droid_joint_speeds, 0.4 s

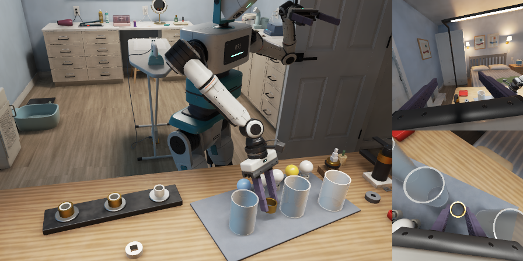R joints -61 129 23 98 -103 31 63, 538 -408 53, 40 -7 -91, -18 -98 0, 44. L joints 44 54 14 143 -104 75 30, 424 203 536, 84 -53 -7, -53 -84 3, 128. Torso joints 388. Base. Camera 800 -1173 735, -52 71 -48, 80 60 2

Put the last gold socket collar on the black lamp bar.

[0.74, -0.16, -0.14, 0.38, 0.19, 0.59, 0.25, 0.71, 0.00, 0.00, -0.01, 0.00, 0.00, 0.00, 0.00, 0.00, 0.000, 0.000, 0.000, 0.000]
